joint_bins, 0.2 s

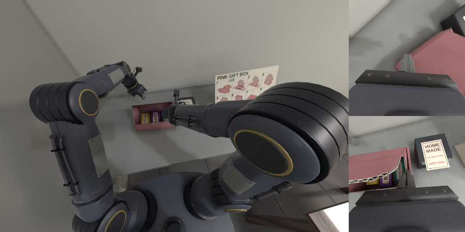R joints -78 29 -54 124 -61 17 88, 462 -80 124, 68 -3 -73, -9 -100 -4, 2. L joints -27 44 -25 70 12 58 -40, 609 81 127, 21 -26 -94, -68 -73 5, 0. Torso joints 436. Base. Camera 46 -13 623, 61 -11 -79, -18 -98 0

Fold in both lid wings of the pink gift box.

128 129 127 128 127 127 129 0 134 158 137 94 127 150 118 0 129 128 128 128
